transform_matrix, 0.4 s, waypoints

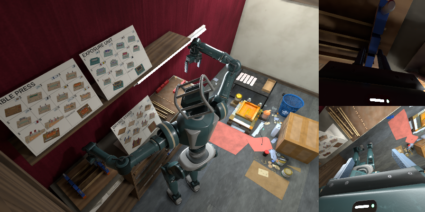R 372 -238 498, 0 0 -100, 0 -100 0, 110. L 276 660 81, 0 1 -100, 32 -95 -1, 33. Base. Camera -537 627 1430, 57 -35 -74, -54 -84 -1
right matrix: 1.000 -0.001 0.000 0.372 -0.001 -1.000 0.000 -0.238 0.000 0.000 -1.000 0.498; gripper: 0.110
left matrix: 0.949 0.316 -0.002 0.276 0.316 -0.949 0.008 0.660 0.001 -0.009 -1.000 0.081; gripper: 0.033
base: 0.000 0.000 0.000

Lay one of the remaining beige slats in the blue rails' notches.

right matrix: 1.000 -0.001 0.001 0.372 -0.001 -1.000 0.000 -0.238 0.001 0.000 -1.000 0.498
left matrix: 0.949 0.316 -0.004 0.276 0.316 -0.949 0.008 0.660 -0.001 -0.009 -1.000 0.090
